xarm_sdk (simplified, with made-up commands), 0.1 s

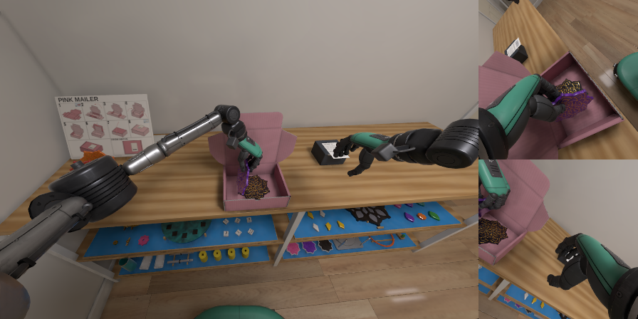R 468 -312 224, 20 4 -98, 96 18 20, 52, tips 15 13 124, 21 80 125, 4 81 125, -13 81 122, -27 83 109. L 538 -25 126, -1 21 -98, -6 98 21, 1, tips 16 -38 124, 22 -53 126, 4 -53 125, -12 -54 122, -25 -53 108. Base. Head 0 37. Camera 124 0 547, 74 0 -67, 0 -100 0
right.set_servo_cartesian([468.1, -312.0, 224.3, 168.3, 0.0, 100.5])
right.set_gripper_position(462)
right.move_thumb(14.8, 13.2, 124.1)
right.move_index(21.4, 80.0, 125.1)
right.move_middle(3.9, 80.7, 125.1)
right.move_ring(-12.8, 81.4, 122.0)
right.move_little(-27.0, 82.8, 109.4)
left.set_servo_cartesian([537.6, -25.3, 126.3, 167.8, -0.1, -176.3])
left.set_gripper_position(7)
left.move_thumb(16.4, -37.5, 123.7)
left.move_index(22.1, -53.4, 125.8)
left.move_middle(4.1, -53.4, 125.0)
left.move_ring(-12.4, -53.8, 122.0)
left.move_little(-25.2, -53.4, 108.0)
base.move(0.0, 0.0, 0.0)
head.move(0.0, 37.2)

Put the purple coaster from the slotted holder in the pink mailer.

right.set_servo_cartesian([467.7, -312.1, 224.6, 168.3, 0.0, 100.5])
right.move_thumb(14.7, 13.2, 124.1)
right.move_middle(3.5, 80.1, 125.8)
right.move_little(-27.0, 81.9, 109.3)
left.set_servo_cartesian([536.9, -25.4, 120.9, 167.8, 0.1, -176.3])
left.set_gripper_position(0)
left.move_thumb(15.2, -65.9, 110.5)
left.move_index(19.0, -32.7, 115.8)
left.move_middle(4.7, -44.4, 120.1)
left.move_ring(-12.4, -51.8, 122.0)
left.move_little(-25.2, -54.4, 108.0)
base.move(0.0, -0.1, 0.0)
